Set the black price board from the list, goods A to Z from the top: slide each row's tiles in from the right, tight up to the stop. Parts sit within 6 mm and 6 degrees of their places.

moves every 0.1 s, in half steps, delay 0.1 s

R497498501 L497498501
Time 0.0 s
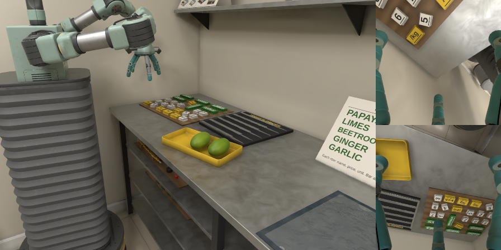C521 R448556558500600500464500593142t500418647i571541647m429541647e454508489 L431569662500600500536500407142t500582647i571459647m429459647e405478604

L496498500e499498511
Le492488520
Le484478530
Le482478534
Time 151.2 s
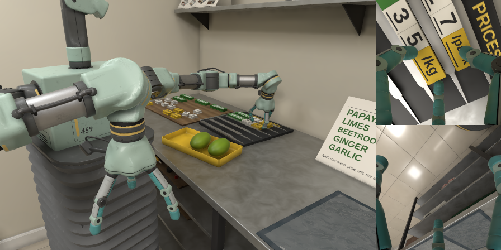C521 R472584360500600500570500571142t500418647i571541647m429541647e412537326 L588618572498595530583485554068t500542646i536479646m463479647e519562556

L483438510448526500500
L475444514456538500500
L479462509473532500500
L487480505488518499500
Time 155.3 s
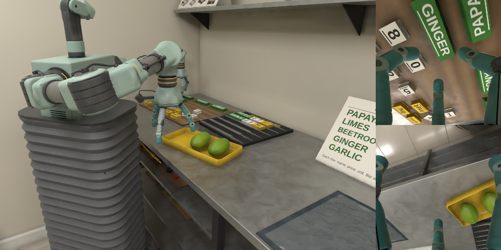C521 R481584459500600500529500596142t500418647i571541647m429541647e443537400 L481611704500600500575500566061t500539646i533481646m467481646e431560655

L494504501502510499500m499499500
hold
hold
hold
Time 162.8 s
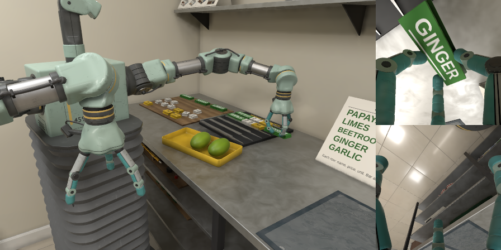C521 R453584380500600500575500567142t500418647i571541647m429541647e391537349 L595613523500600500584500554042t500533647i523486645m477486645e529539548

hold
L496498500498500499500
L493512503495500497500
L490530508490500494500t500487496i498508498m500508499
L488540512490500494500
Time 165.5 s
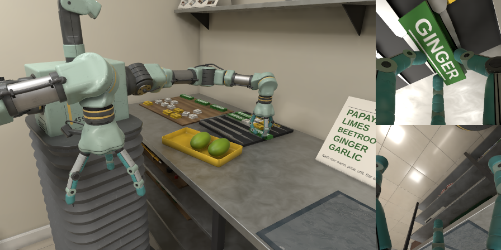C521 R453584380500600500575500567142t500418647i571541647m429541647e391537349 L582622543500600501585500553043t500534647i523486646m476485646e516559569

L502484485519500500500t500503500i503499500m496498500
L508480472532500501500t500503500i504498500m495498500
L512476461543500503500t500508500i510495501m490495501
L516480458544500501500t500505500i510495501
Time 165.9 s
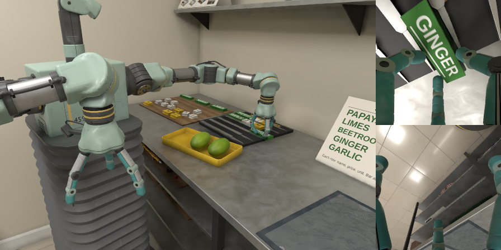C521 R453584380500600500575500566142t500418647i571541647m429541647e391537349 L583621541499599510585495553050t500537647i525485646m473484646e520554565

L525486475531500500500m493496501
L533494499516500501500i504498500
L532498524i502499500
L523500540
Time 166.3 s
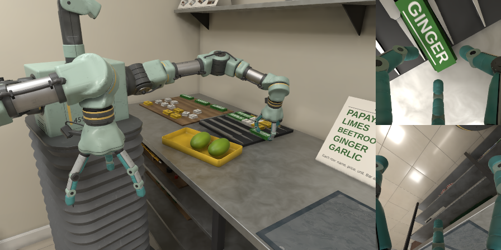C521 R453585380500600500575500567142t500418647i571541647m429541647e391537349 L588619538498595531585485551067t500542647i535480646m464479647e529542549

L495498553
L472496568
L454494575
L447496578
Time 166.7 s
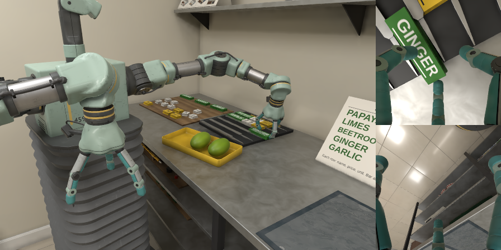C521 R453584380500600500575500567142t500418647i571541647m429541647e391537349 L588619547498595531585485551067t500542647i536479646m464479647e525546558

L447500575e446606577
L450500570e446598561
L459498559e458556542
L470494540
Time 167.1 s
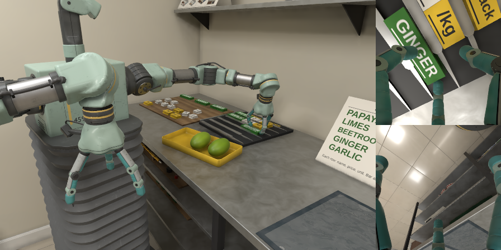C521 R453584380500600500575500566142t500418647i571541647m429541647e391537350 L580620560498595530585485551068t500542647i536479646m464479647e515563570

L487488513
L498482496500500500500
L505468496486506501500
L506456506468520502500
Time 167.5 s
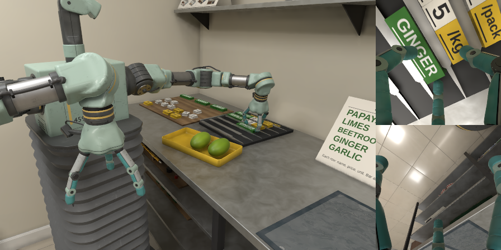C521 R453584380500600500575500566142t500418647i571541647m429541647e391537349 L578618562498595530585485551068t500542647i536479646m464479647e514562571

L511448521460550508500
L517444529460582511500
L526446537470604510500
L534452540478612505500
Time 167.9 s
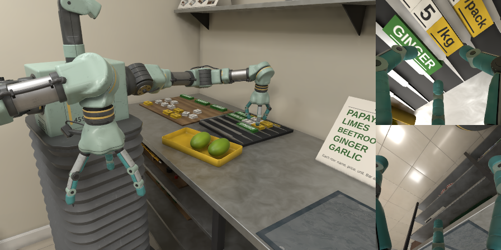C521 R453584380500600500575500567142t500418647i571541647m429541647e391537349 L581610565499600508597499523068t500542647i536479646m464479647e513561572

L534462537489598503500
L526472530494576501500
L512482519500546500500
hold
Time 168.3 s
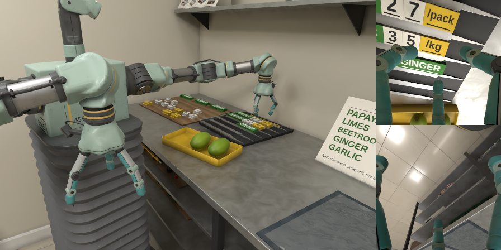C521 R453585380500600500575500566142t500418647i571541647m429541647e391537349 L587604571499600500595501468068t500542647i536479646m464479647e518554567

hold
hold
hold
hold
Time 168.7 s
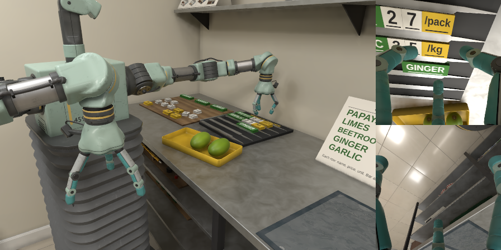C521 R453584380500600500575500567142t500418647i571541647m429541647e391537349 L588604572500600500593501463068t500542647i536479646m464479647e518554567

B497501507
B492504519
L495496504 B486506535
B480509548
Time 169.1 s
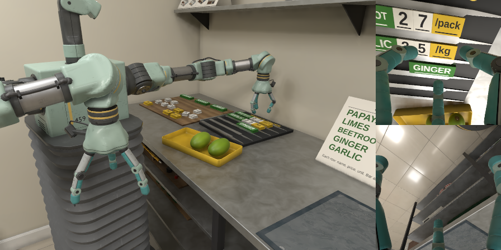C521 R456585383500600501573500569142t500418647i571541647m429541647e393537351 L584604578500600501594501466068t500542647i536479646m464479647e516554571

B475510561
B470512570
B468512577
B466513581
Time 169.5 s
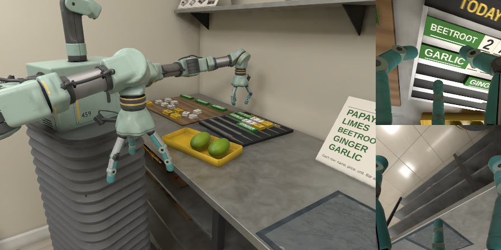C521 R469584409500600500558500582142t500418647i571541647m429541647e415537364 L557604626499600500599501485068t500542647i536479646m464479647e489554605

B466513582
B466513580
B469512574
B472511566
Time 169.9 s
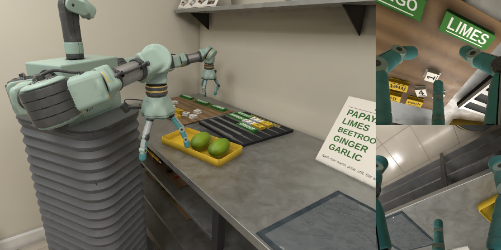C521 R477584438500600500538500592142t500418647i571541647m429541647e434537383 L516604669500600500600500507068t500542647i536479646m464479647e454554635

B477510555
B482508543
B489505529
B495502514
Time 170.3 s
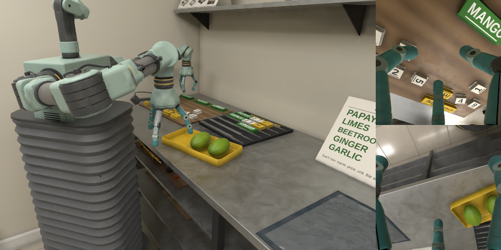C521 R479584456500600500526500596142t500418647i571541647m429541647e443537396 L488604690500600500598500519068t500542647i536479646m464479647e432554648

hold
hold
hold
hold
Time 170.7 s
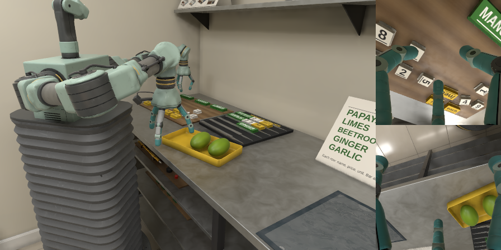C521 R480585456500600500526500597142t500418647i571541647m429541647e444537396 L487604690499600500598501520068t500542647i536479646m464479647e431553648

hold
hold
hold
hold
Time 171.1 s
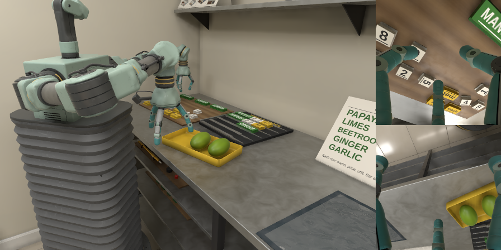C521 R479584457500600500526500597142t500418647i571541647m429541647e444537397 L486604691499600500598501520068t500542647i536479646m464479647e431554649

hold
hold
hold
L472498511500514500500t500496500i497502500m503502500
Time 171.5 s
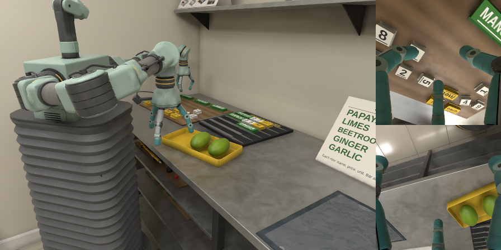C521 R480584456500600500526500597142t500418647i571541647m429541647e444537396 L487604691499600500598501520068t500542647i536479646m464479647e431554648

L447502523500532500500t500494500i496502500m504503500
L412508539500556500500i496502500m504503500
L397514548499572498500t500495500i496502500m505503500
L393518550500586500500t500496499i497502499m504502499
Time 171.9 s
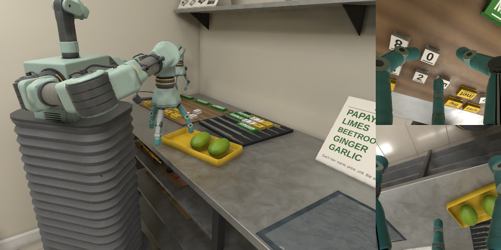C521 R480584456500600500526500597142t500418647i571541647m429541647e444537396 L475606697500600500600500493057t500536647i532482646m468482647e423559650

L404520545500592500500t500493498i492505498m508504498
L425520533501596502500t500498500i498501500m503501500
L445522524500594500500t500501501i501500501m499500501
L467518513500578500500t500503501
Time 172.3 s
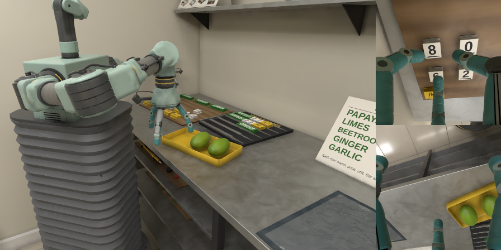C521 R479584456500600500526500597142t500418647i571541647m429541647e444537396 L461610704500600500580500440048t500532646i528484646m472484646e415562651

L481514507500558500500
L492506502500534500500
hold
hold
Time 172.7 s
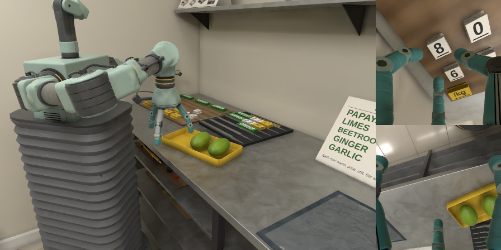C521 R480584456500600500526500597142t500418647i571541647m429541647e444537396 L459612705500600500561500421052t500534647i529483647m471484647e413562652

hold
L501518497
L503538496
L503556496
L501552497
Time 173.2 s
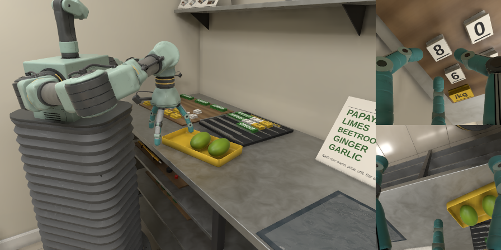C521 R480584456500600500526500597142t500418647i571541647m429541647e444537396 L459617705500600500561500421052t500534647i530483647m471484647e414564651

L499542498502500499500
L497526499
L496512497
L496502497500500500500
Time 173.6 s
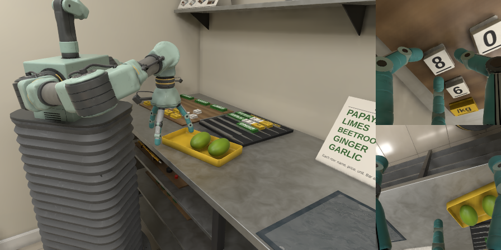C521 R480584456500600500526500597142t500418647i571541647m429541647e444537396 L460624705500600500561500421052t500534647i530483647m471484647e414567651

hold
hold
hold
hold
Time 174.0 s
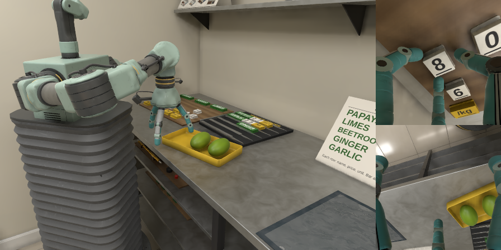C521 R480584456500600500526500597142t500418647i571541647m429541647e444537396 L460625705500600500561500421052t500534647i530483647m471484647e414567651

hold
Lt500491500i493504500m508504500
Lt500497499i497501499m503501499
Lt500494498i492504498m508504497
Lt500495500i496502500m505503500
Lt500497501i501499501m499499501
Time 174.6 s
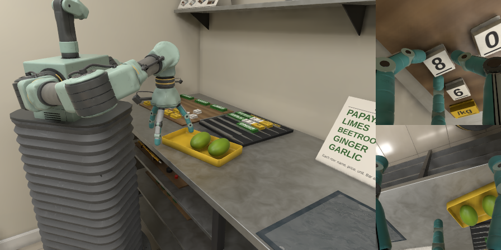C521 R480584456500600500526500597142t500418647i571541647m429541647e444537396 L460625705500600500561500421040t500527646i525486646m476487646e414567651

Lt500502501i499500500m501500500
Lt500499498i494503497m506503497
Lt500495497i490506496m510505496
L496488497t500493497i489506496m510506496
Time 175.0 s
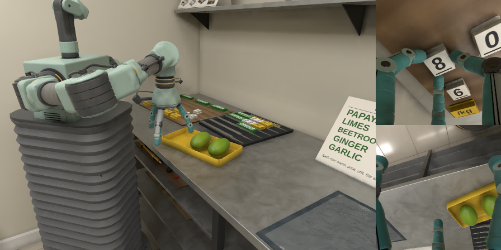C521 R480584456500600500526500597142t500418647i571541647m429541647e444537396 L460625705500600500561500421038t500527646i524487646m476487646e414567651

L496474497
L507454486500498500500i490504497
L528438465500492500500m510504497
L554432437500484500500
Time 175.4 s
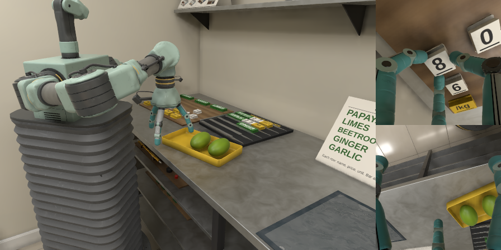C521 R480584456500600500526500597142t500418647i571541647m429541647e444537396 L461619703500600500562500422038t500526645i524487646m476488646e413565651

L580440407499476498500
L598452388499474498500
L606464378499476498500
L599472385500480500500
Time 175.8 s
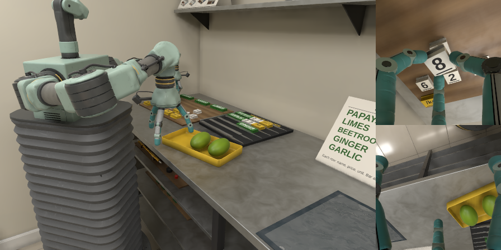C521 R480584456500600500526500597142t500418647i571541647m429541647e444537396 L477610685500600501573500432037t500526645i524487646m476488646e416563651

L579480405500484500500
L552486436497488499500
L525492468497494499500
hold
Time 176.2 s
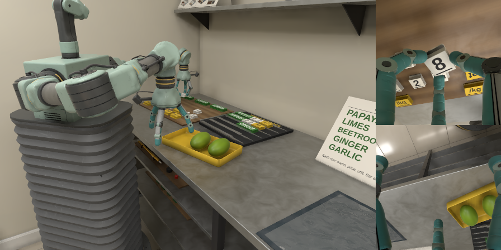C521 R480585456500600500526500597142t500418647i571541647m429541647e444537397 L489608672500600500578500438037t500526645i524487646m476488646e423560650

hold
Lt500495499m511503496
hold
hold
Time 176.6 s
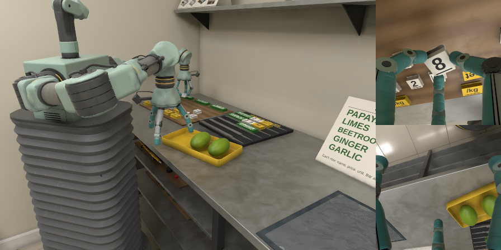C521 R480584456500600500526500597142t500418647i571541647m429541647e444537397 L489608672500600500578500438037t500526646i524487646m477487646e423560650

hold
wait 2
L497496499 B502499497
B507497486
B515493471
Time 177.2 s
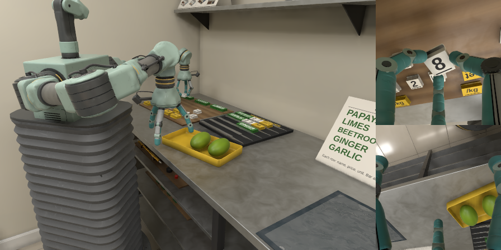C521 R479584456500600500526500597142t500418647i571541647m429541647e444537396 L489608672500600500578500438037t500526646i524487646m477487646e423560650

B523488455
B531484442
B536481431
B539479424
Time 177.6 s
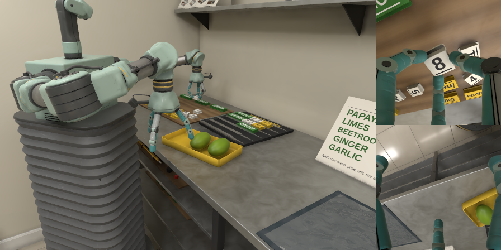C521 R479584436500600500539500592142t500418647i571541647m429541647e434537378 L518608649500600500569500428037t500526646i524487646m477487646e455560632

B540477420
Li489504496m510504496 B540477421
L491496502 B539479425
B535481432
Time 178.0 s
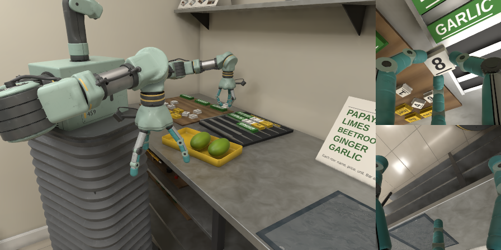C521 R475585407500600500555500583142t500418647i571541647m429541647e421537362 L553608609500600500554500416037t500526646i524487646m477487646e483560609

B529484442
B522488456
B515493472
hold
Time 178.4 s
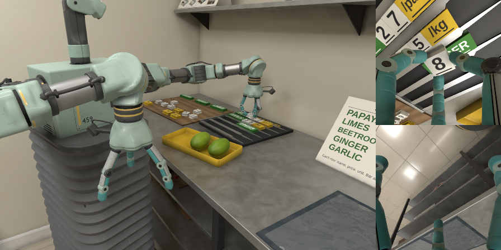C521 R466585381500600501569500572142t500418647i571541647m429541647e405537346 L577608567500600500539500408037t500526646i524487646m477487646e509560578

hold
hold
hold
hold
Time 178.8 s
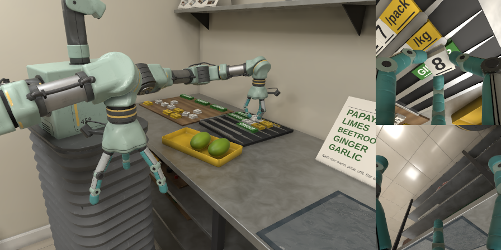C521 R465584382500600500570500572142t500418647i571541647m429541647e405537346 L578608566500600500538500407037t500526646i524487646m477487646e510560577

hold
hold
hold
Li488503496
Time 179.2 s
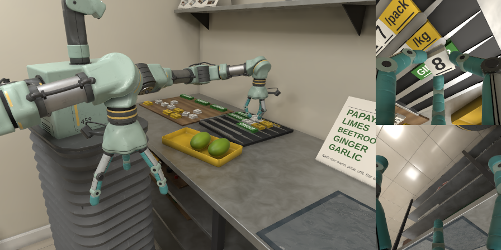C521 R465585380500600500570500572142t500418647i571541647m429541647e404537346 L579608564500600500538500407037t500526646i524487646m477487646e510560577

hold
hold
hold
L507498466500496500500i489504496
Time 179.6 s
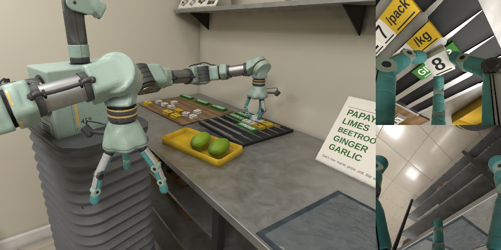C521 R465584381500600500570500572142t500418647i571541647m429541647e405537346 L579608565500600500538500407037t500526646i524486646m476487646e510560577

L519500432500492500500
L535504387501488498500
L541510367501482498500
L537516376500478500500m511504496
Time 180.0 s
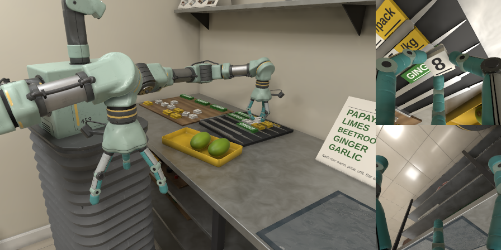C521 R465584381500600500570500572142t500418647i571541647m429541647e405537346 L583609552500600500542501409037t500526646i524486646m476487646e517553571

L527518408498476499500
L512512452498482499500
L502504480
hold
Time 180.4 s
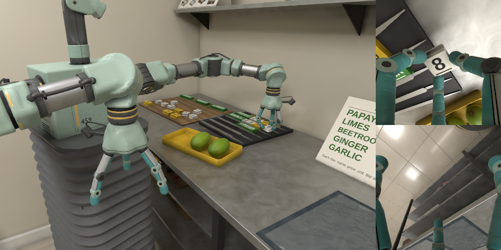C521 R465585380500600500570500572142t500418647i571541647m429541647e405537346 L588612537500600501553501415037t500526646i524486646m476487646e523547564

L494496501498500499500
L496496502498500499500
L497496500
hold
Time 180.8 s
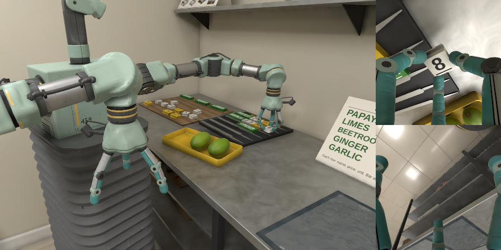C521 R465584381500600500570500572142t500418647i571541647m429541647e405537346 L588612537500600500554500416037t500526646i524486646m476487646e523547564

L496498499
L495514504500502500500
L494534508
L495544511500502500500e504496491
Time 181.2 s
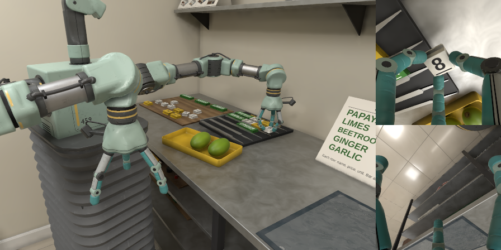C521 R465584381500600500570500572142t500418647i571541647m429541647e405537346 L588614537500600500553500415037t500526646i524486646m476487646e523547564

L495542511500502500500e506496492
L493528510e505494494
L489516512
L484506518
